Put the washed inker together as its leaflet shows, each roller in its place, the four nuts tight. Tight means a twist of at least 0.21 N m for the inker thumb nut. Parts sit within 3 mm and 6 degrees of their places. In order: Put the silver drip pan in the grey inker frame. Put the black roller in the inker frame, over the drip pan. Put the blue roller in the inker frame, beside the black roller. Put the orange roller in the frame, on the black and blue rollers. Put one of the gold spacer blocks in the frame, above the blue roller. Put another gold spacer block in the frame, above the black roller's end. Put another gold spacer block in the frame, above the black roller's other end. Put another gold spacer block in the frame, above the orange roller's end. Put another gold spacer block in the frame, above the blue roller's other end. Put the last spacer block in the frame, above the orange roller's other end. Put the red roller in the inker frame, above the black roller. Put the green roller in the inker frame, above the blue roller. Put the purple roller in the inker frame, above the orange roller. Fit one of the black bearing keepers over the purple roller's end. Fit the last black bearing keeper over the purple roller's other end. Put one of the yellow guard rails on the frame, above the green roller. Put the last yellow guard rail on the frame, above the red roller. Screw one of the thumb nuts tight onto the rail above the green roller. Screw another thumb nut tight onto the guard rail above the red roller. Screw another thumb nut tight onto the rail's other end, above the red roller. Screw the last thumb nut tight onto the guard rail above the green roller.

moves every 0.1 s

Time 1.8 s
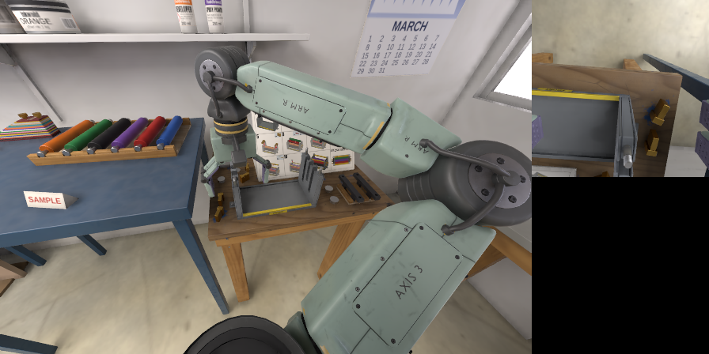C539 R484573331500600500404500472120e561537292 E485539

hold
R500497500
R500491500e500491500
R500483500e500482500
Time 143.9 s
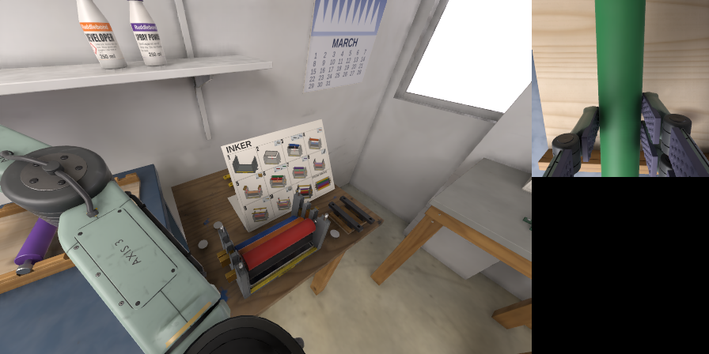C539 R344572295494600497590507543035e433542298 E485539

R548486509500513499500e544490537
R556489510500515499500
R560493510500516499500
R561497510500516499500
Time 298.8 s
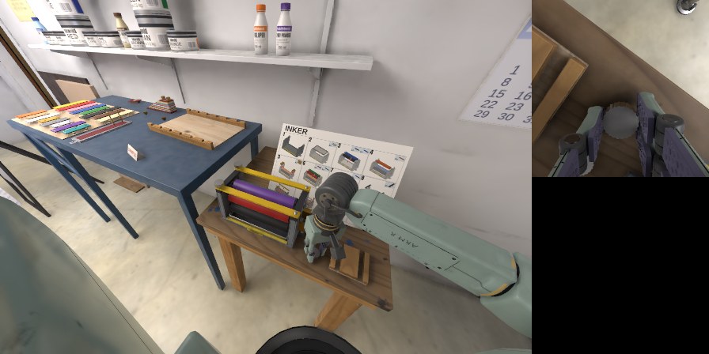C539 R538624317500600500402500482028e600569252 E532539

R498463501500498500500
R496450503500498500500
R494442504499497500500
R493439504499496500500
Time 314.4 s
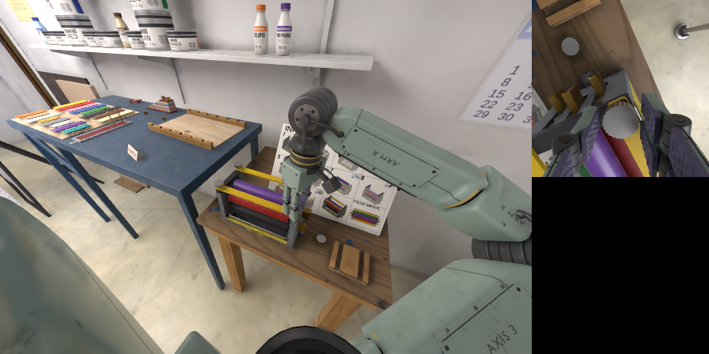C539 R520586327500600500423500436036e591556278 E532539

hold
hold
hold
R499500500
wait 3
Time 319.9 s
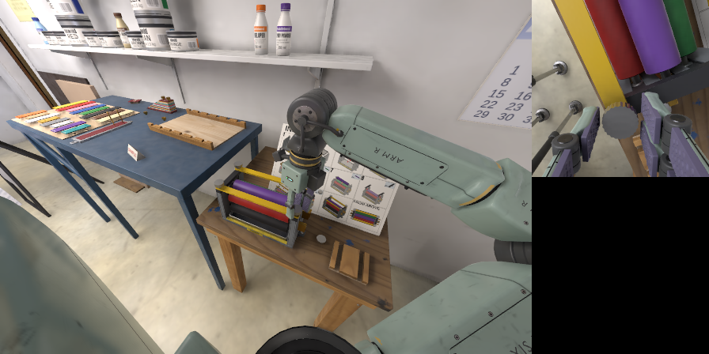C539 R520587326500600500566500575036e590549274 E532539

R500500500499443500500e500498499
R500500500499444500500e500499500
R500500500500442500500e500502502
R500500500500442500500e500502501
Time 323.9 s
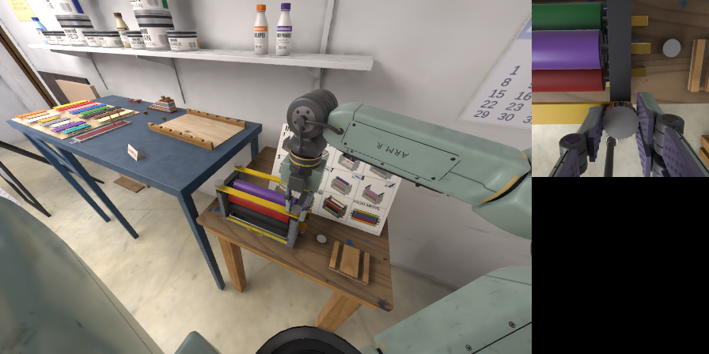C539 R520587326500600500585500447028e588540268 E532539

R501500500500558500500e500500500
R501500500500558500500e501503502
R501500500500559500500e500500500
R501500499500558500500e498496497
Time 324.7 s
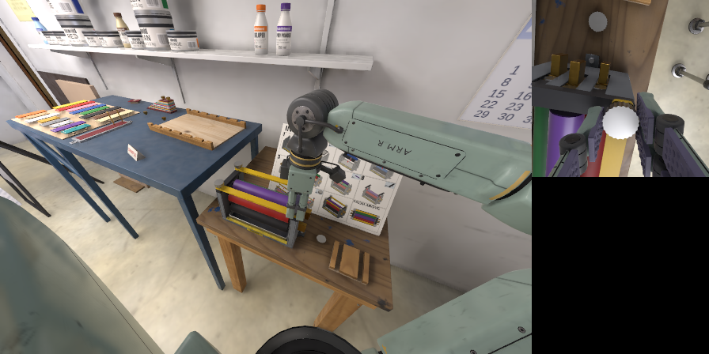C539 R520587326500600500474500403028e587536266 E532539

hold
R500500499500497500510
R500500499500491500508
R500500499500472499500
R501500500500454500500e508527517
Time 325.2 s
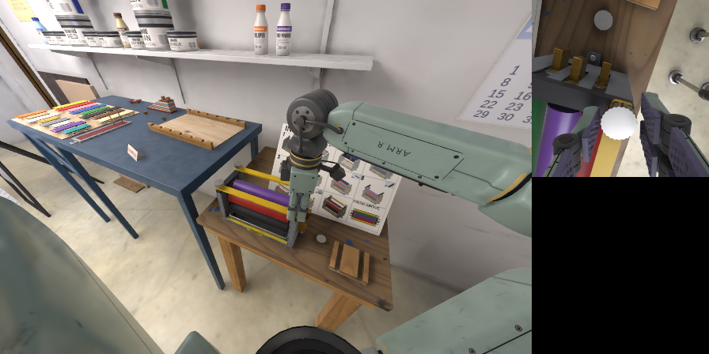C539 R520587326500600500493500400036e588539268 E532539

R500500500500446500500
R500501501500444500500e505523514
R500500500500444500500e501514510
R500500500500445500500e500505504
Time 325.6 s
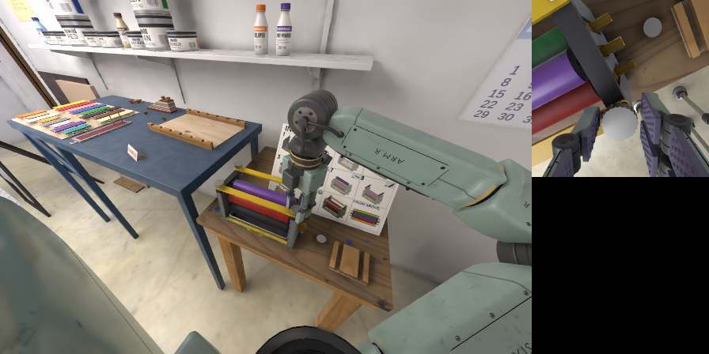C539 R521587326500600500568500427036e590550274 E532539

R500500500500444500500e499499500
R500500500500444499500e500499500
R500500500500444500500e500500500
R500500500500443500500e500497498
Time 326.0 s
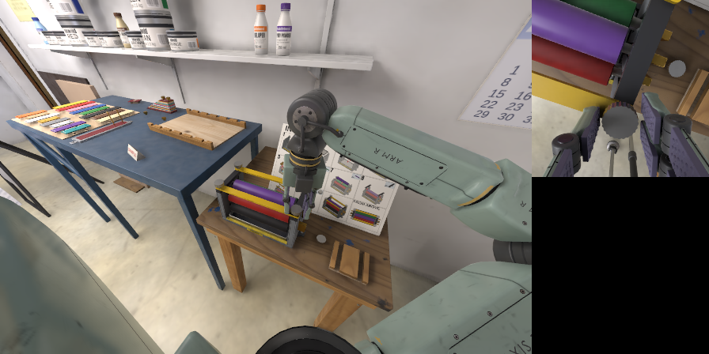C539 R520587326500600500600500502036e590549274 E532539

R501500500500445500500e500502501
R500500500500445500500e500503503
R500500501500444500500e500499500
R500500500500444500500e499496498
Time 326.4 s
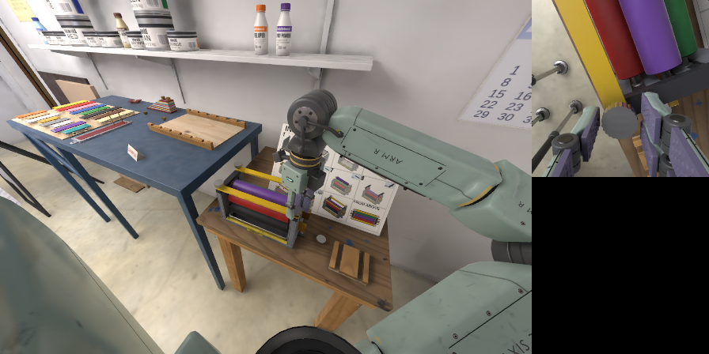C539 R521587327500600500566500575036e590550274 E532539

R500500500500444500500e500499499
R500500500500443500500e500500500
R500500500500443500500e499497499
R500500500500443500500e500503502
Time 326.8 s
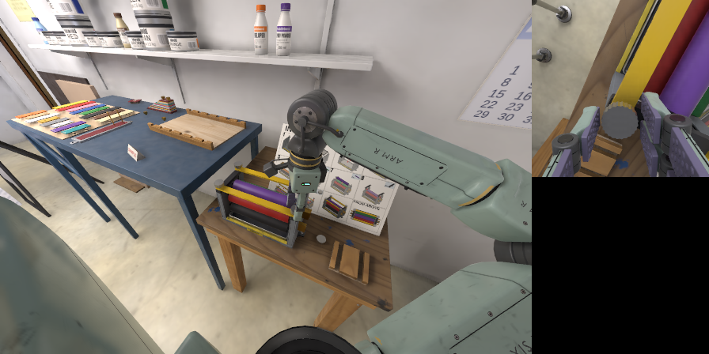C539 R520587327500600500500500600036e590549274 E532539

R500500500500443500500e500504503
R500500500500445500500e499499500
R499500500500444500500e499495498
R499500500500447500500e500500501
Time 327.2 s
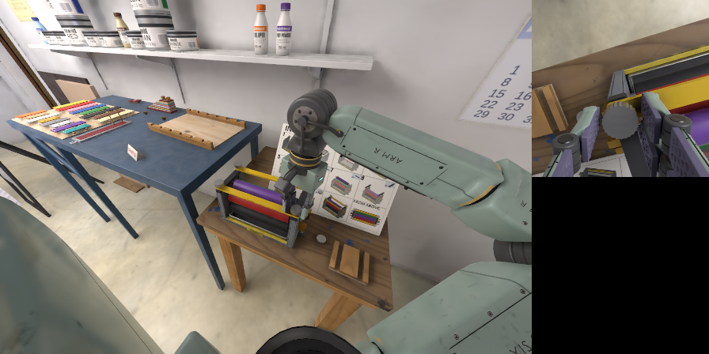C539 R520587327500600500425500567036e590549274 E532539

R500500500500467500500
R501501500500487500500
R500500500
hold
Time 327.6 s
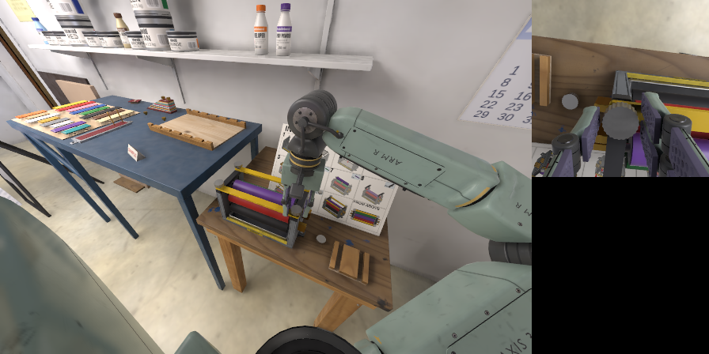C539 R520587327500600500405500532036e590551275 E532539

hold
hold
R500500500500503500464
R500500500500510500500
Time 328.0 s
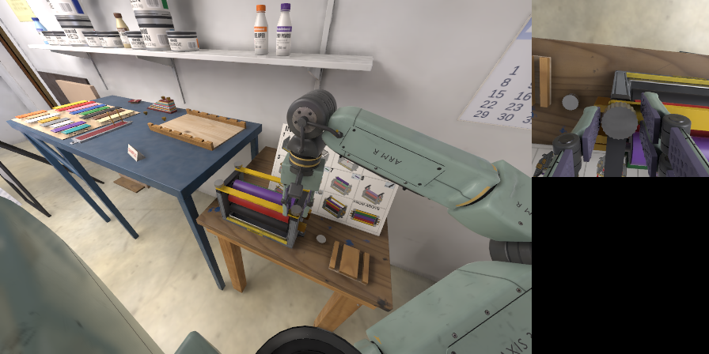C539 R520587327500600500406500535032e590550275 E532539

R500500500500528500500
R500500500500547500500
R500500500500558500500e493473484
R500500500500559500500e496486491
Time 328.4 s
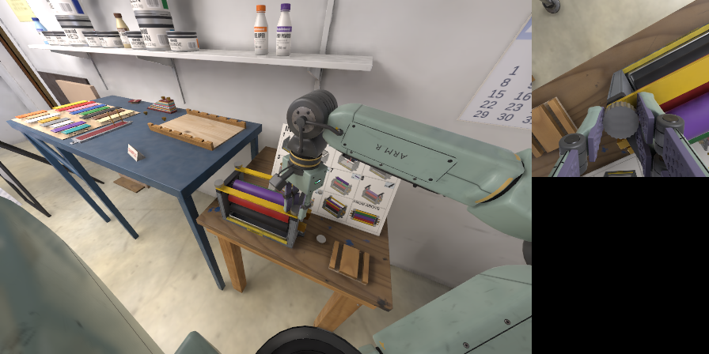C539 R521587327500600500451500587028e589542270 E532539

R500500501500560500500e498495497
R500500501500558500500e500500500
R500500501500560500500e501503502
R500500501500559500500e500499500
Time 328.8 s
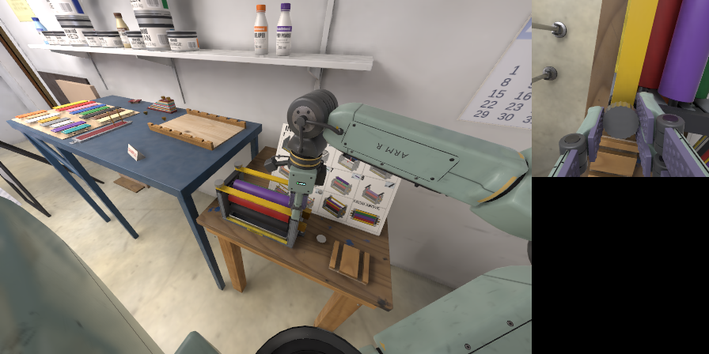C539 R521587326500600500535500594028e588541269 E532539

R500500501500559500500e499498500
R500500501500559500500e500501501
R501500501500560500500e500502501
R501500501500558500500e500502501
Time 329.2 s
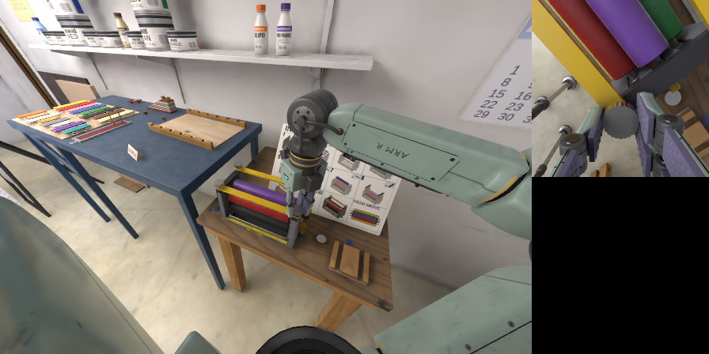C539 R520587326500600500594500534028e588541269 E532539

R501500501500546500500e501503502
R501500501500533500500
R501500501500527500500e498495497
R501500501500527500500e500502501
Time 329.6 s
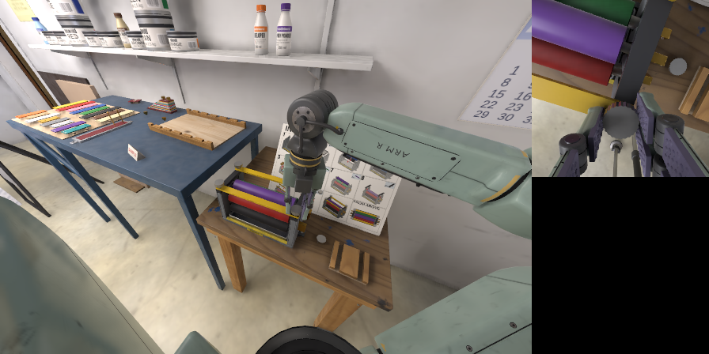C539 R520587326500600500599500484028e588540268 E532539

R501500501500526499500e500500501
R501500501500525499500e501500500
R501500501500520500500e501503501
R500500500500496500500e500499500
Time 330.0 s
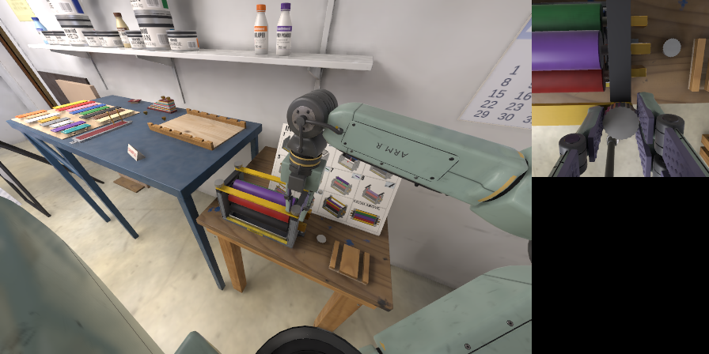C539 R520587327500600500590500456028e588541269 E532539

hold
hold
hold
hold
R500500500500510500500e499499499
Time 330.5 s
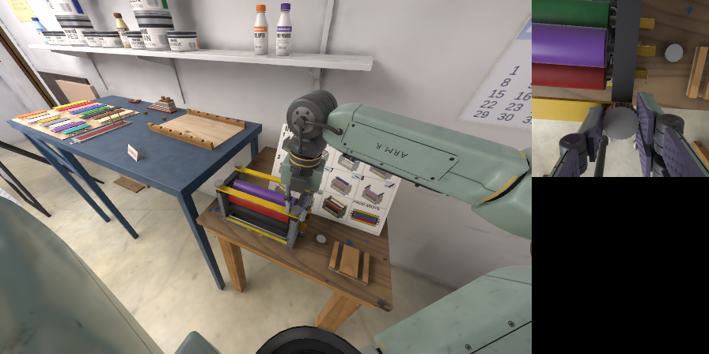C539 R520587327500600500593500463028e588540268 E532539

R500500499500520500500e501504502
R501499499500520500500
R501499499500515500500
R501499499500510499500
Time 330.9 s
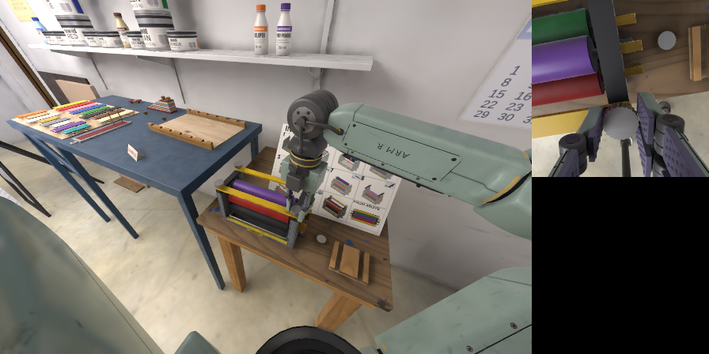C539 R521587326500600500581500441028e588540268 E532539

R500499499500507499500e499498500
hold
hold
hold
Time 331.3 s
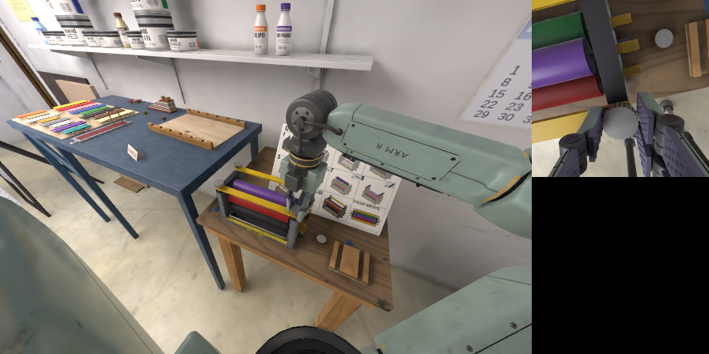C539 R520587326500600500578500438028e588540268 E532539

R500499499499506500500e501504503
R500499499499511500500e503509506
R500499499500511500500
R500499499500509500500
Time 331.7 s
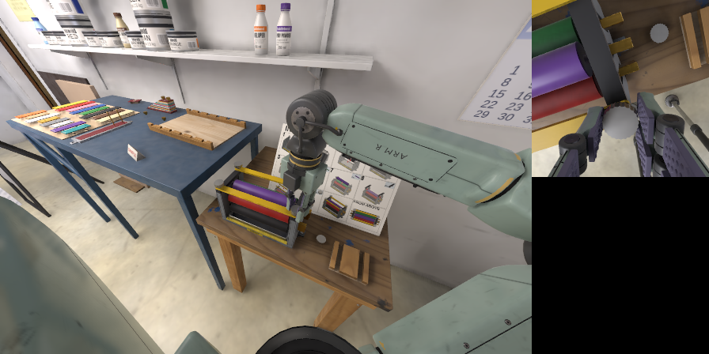C539 R520587326500600500571500430028e589542269 E532539

R501499500500506500500
R501499500
R501499500500502500500
hold
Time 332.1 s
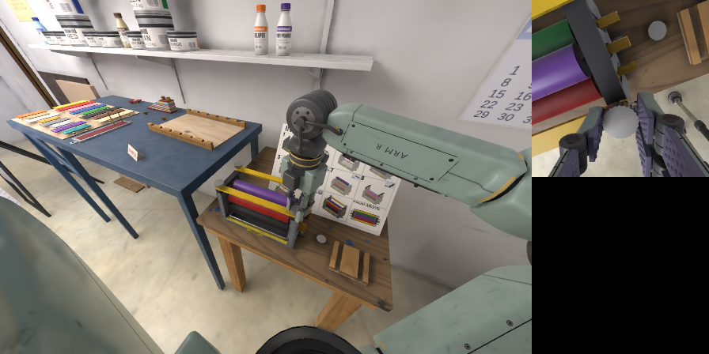C539 R520587326500600500568500426028e588541269 E532539

hold
R501499500500501500512
hold
hold
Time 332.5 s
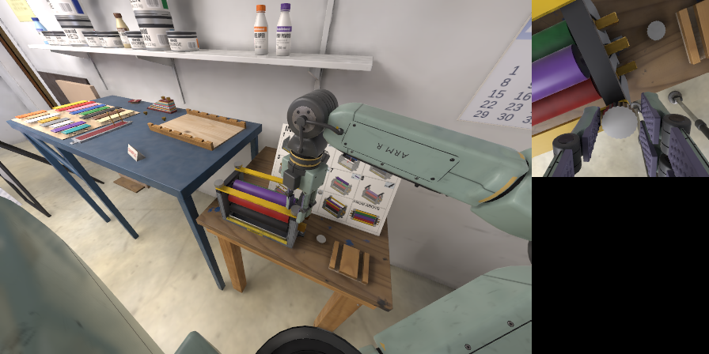C539 R521587326500600500567500426039e588541269 E532539

hold
hold
hold
R500495500
R500487500
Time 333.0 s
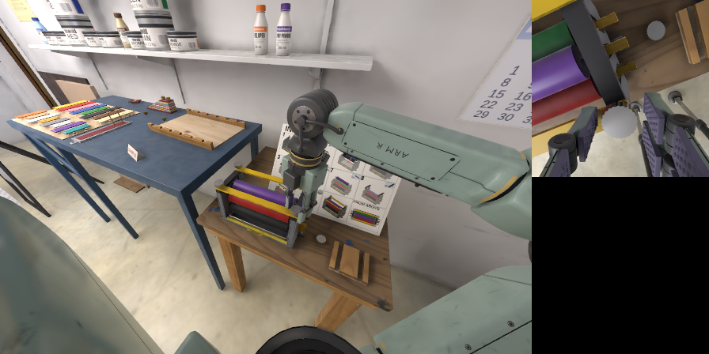C539 R521586326500600500567500426040e588541269 E532539

R502480500500499500500
R505477500500497500500
R514481502500493500500e502504498
R526489503500488500500e508515496
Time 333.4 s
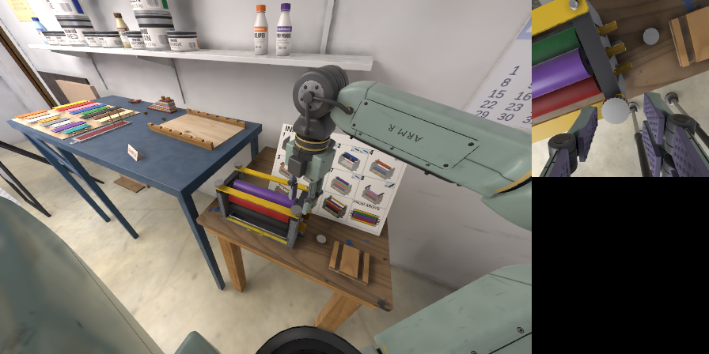C539 R523577327500600500571500429040e588539268 E532539

R532500504500485500500
R532509504500485500500e511519490
R528522503500487499500e508511484
R525535503500488499500e509514483
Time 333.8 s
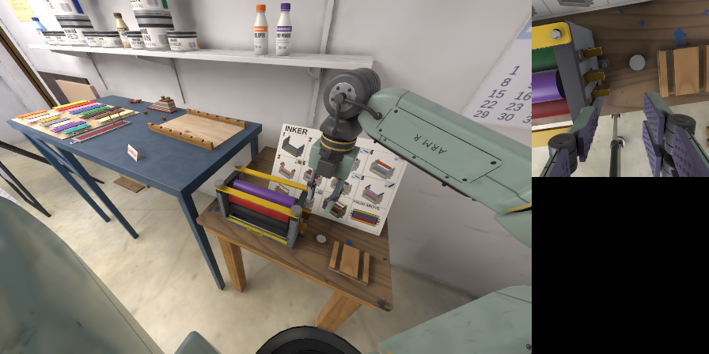C539 R537581328500600500584500446040e593547263 E532539

R521545502500490500500e510521486
R519551502500491500500e508516484
R514551501500494500500e506513486
R508548500500497499500
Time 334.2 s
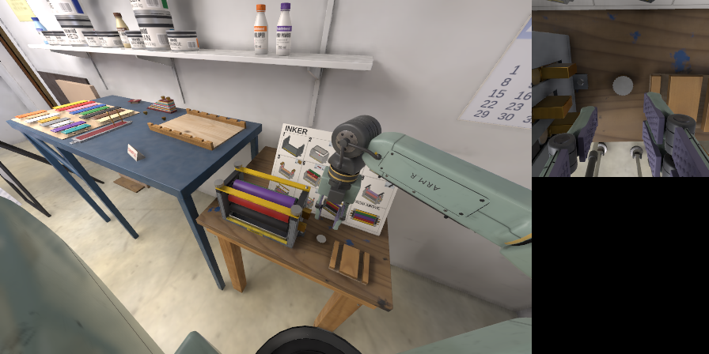C539 R544599329500600499590500456040e596554257 E532539

R503539500501499500500
R501528500501499500500
R500517500
hold
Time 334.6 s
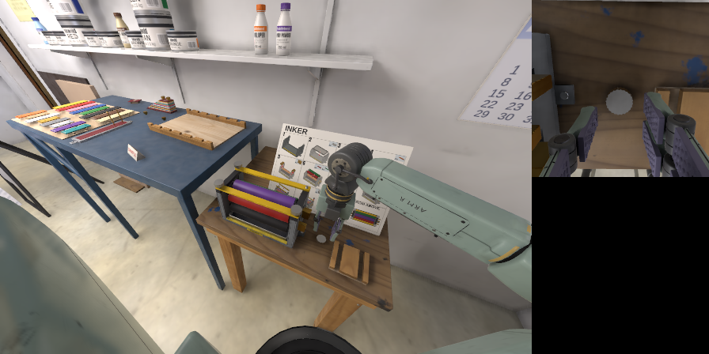C539 R545615329500600500591500458040e598560256 E532539

hold
hold
hold
R500507500
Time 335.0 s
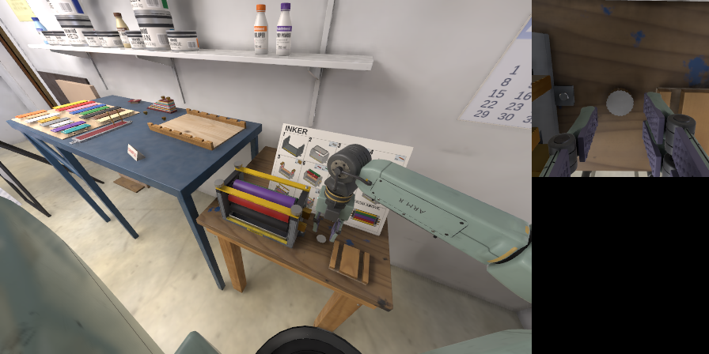C539 R545615329500600500591500458040e598560256 E532539

R500514500
R500519500500501500500
R499522499
R499519500
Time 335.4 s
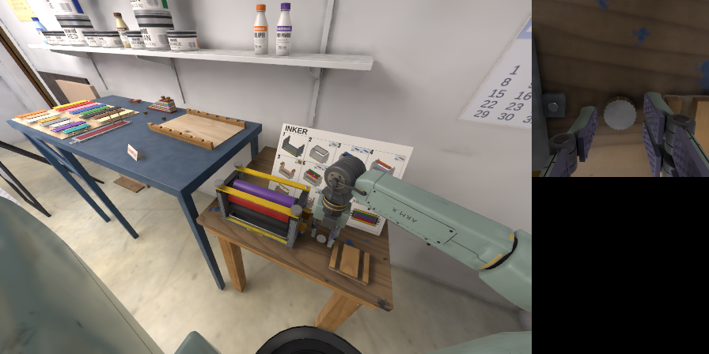C539 R545624329500600500591500458040e598563256 E532539

R500514500
R500507500
hold
hold
hold
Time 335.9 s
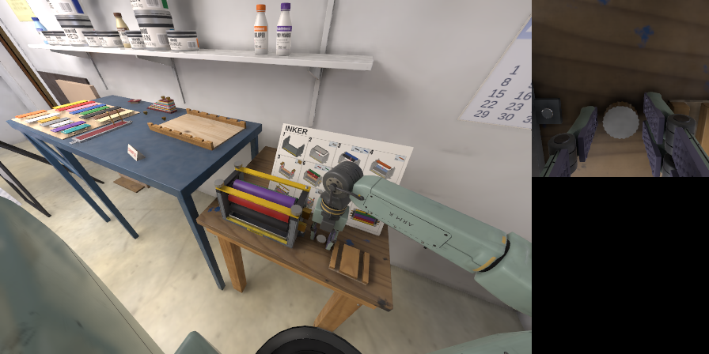C539 R545626329500600500591500458040e599565256 E532539

R500500500500500500460
hold
hold
hold
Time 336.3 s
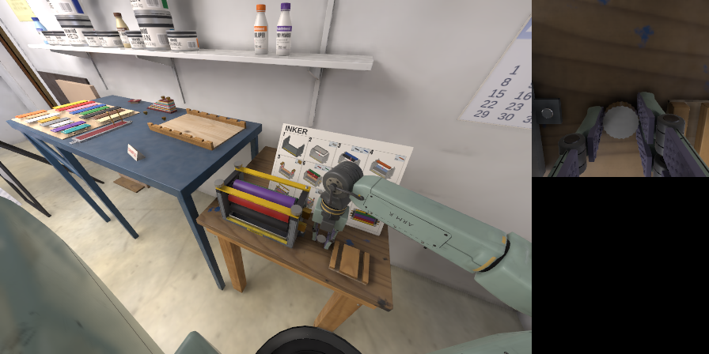C539 R545626329500600500591500458028e599565256 E532539

hold
hold
R500494500
R500484500
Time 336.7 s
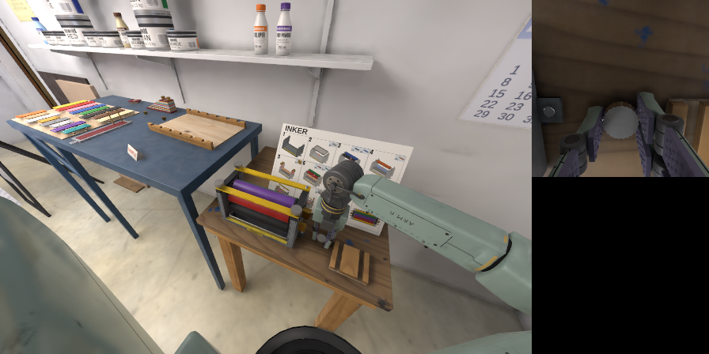C539 R545624329500600500591500458028e599564256 E532539

R500471500500498500500
R500458501500496500500e497484500
R499451502500492500500e496483503
R498453502499488500500
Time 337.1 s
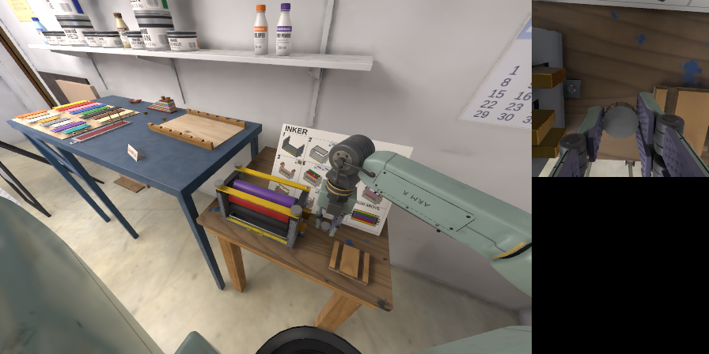C539 R545607330500600501594500465028e597558256 E532539

R497460504499481500500
R497466506500472500500
R496471508500464500500e493483509
R495475508500461500500e493485511
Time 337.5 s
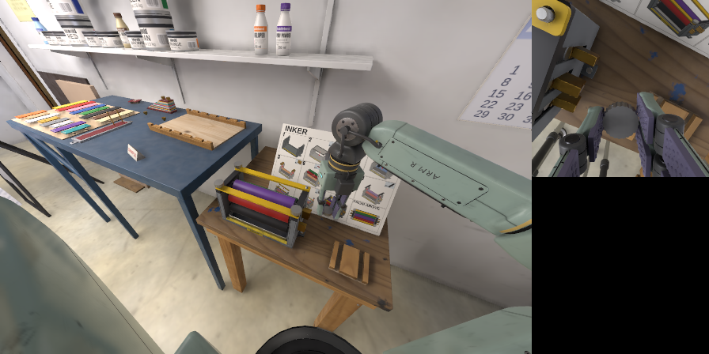C539 R544594332500600500600500501028e595552260 E532539

R495478508500460500500e494491513
R495482508500458500500e495492510
R496485509500458500500e495496513
R495485509500458500500e495496513
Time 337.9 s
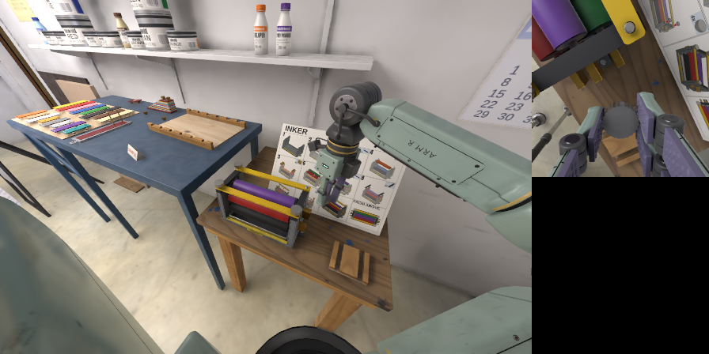C539 R541585336500600500576500565028e593549265 E532539

R495486508500458500500e494493511
R495485508500457499500e495496513
R495487508500458500500e494493510
R495489509500457500500e495496511
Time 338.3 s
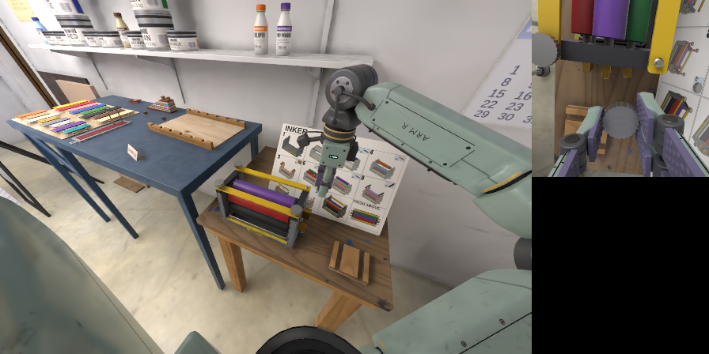C539 R539579339500600500524500597028e590546270 E532539

R495492509500456500500e495495510
R495496509500456500500e496498510
R495499509500457500500e496501511
R495500509500457500500e496500509
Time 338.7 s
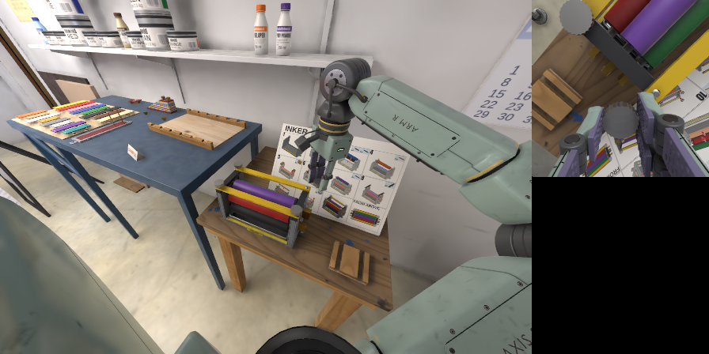C539 R537577343500600500460500592028e588546275 E532539

R495500509500456500500e497502510
R494500508500456500500e496498508
R494501509500456500500e496500509
R495500509501456500500e496500509
